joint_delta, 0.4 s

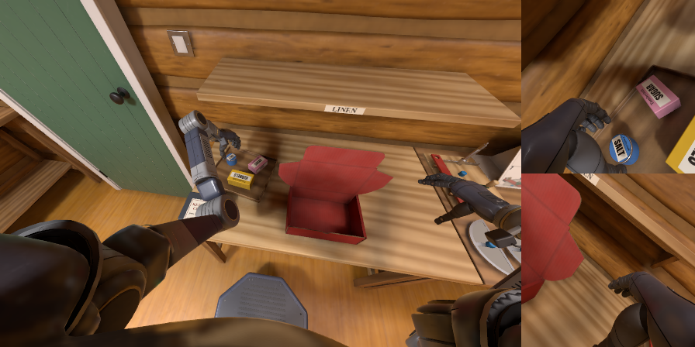R joints 88 33 -35 100 69 -88 -42, 416 -454 180, 33 11 -94, 91 22 35, 96, tips 15 -12 123, 21 106 124, 4 106 125, -13 107 122, -28 104 102. L joints -13 47 40 69 1 -85 -55, 622 215 78, 0 0 -100, -86 52 0, 65, tips 15 -7 124, 21 -87 125, 4 -87 125, -12 -88 122, -28 -90 109. Torso joints 583. Base. Head 8 53. Camera 107 9 636, 59 8 -80, 14 -99 0

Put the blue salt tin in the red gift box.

Ri500500500r500500500 L500471507478518544489499t500498500i500502500m500502500r500502500l500503500 B500500500 E499500
